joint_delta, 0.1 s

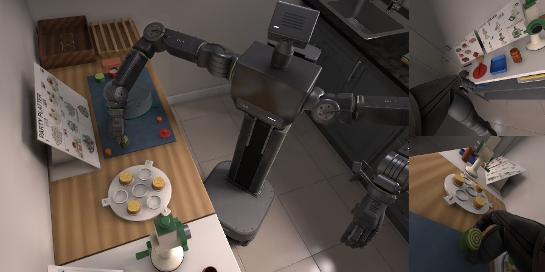R joints 101 95 -124 100 113 -37 -46, 415 -454 60, 0 0 -100, 83 56 0, 41, tips 13 12 105, 20 66 105, 6 66 105, -8 34 49, -18 33 44. L joints 28 115 -19 121 99 -53 26, 417 400 312, 0 0 -100, -100 0 0, 81, tips 13 10 103, 18 -89 104, 3 -90 105, -11 -90 102, -24 -88 86. Torso joints 768. Base. Camera 919 171 1062, -56 -28 -78, -52 85 8

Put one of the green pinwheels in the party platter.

R494413513499484514564485t501514498i499493499m500492498r500500499l500500499 B500500500
